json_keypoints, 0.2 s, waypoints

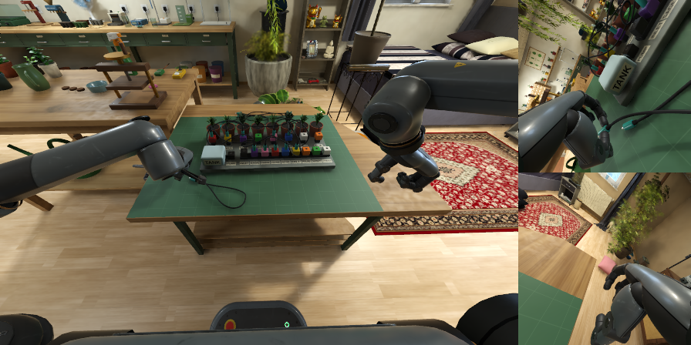R 391 -338 137, -1 0 -100, -20 -98 0, 28, tips 17 16 108, 27 77 109, 6 44 75, -13 40 67. L 537 249 39, 14 38 -91, -99 9 -12, 1, tips 18 -33 108, 25 -55 109, 6 -45 63, -14 -43 56. Base. Head -1 47. Camera 130 -2 472, 68 -2 -74, -3 -100 0
{"right": {"points": [392.1, -338.3, 257.1, 395.7, -314.9, 137.1, 386.2, -361.6, 137.1], "thumb": [17.4, 16.3, 107.9], "index": [26.7, 76.8, 108.7], "middle": [5.6, 44.0, 74.8], "ring": [-13.1, 40.1, 66.7]}, "left": {"points": [520.1, 203.3, 148.3, 526.9, 250.3, 37.6, 547.3, 248.5, 40.0], "thumb": [17.5, -33.0, 107.6], "index": [24.7, -55.2, 109.0], "middle": [5.6, -45.0, 62.9], "ring": [-13.6, -42.9, 55.9]}, "base": [0.0, 0.0, 0.000], "head": [-0.026, 0.828]}

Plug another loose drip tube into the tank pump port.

{"right": {"points": [392.0, -338.4, 257.1, 395.6, -314.9, 137.0, 386.0, -361.8, 137.1], "thumb": [17.5, 16.3, 108.2], "index": [26.4, 76.8, 108.4], "middle": [5.6, 43.9, 74.6], "ring": [-13.4, 39.6, 66.8]}, "left": {"points": [531.1, 202.2, 160.3, 529.8, 240.9, 46.2, 550.2, 242.0, 48.2], "thumb": [19.4, -40.0, 105.2], "index": [24.7, -47.3, 103.9], "middle": [5.6, -45.0, 62.8], "ring": [-13.5, -43.0, 55.8]}, "base": [-0.2, 0.0, 0.000]}
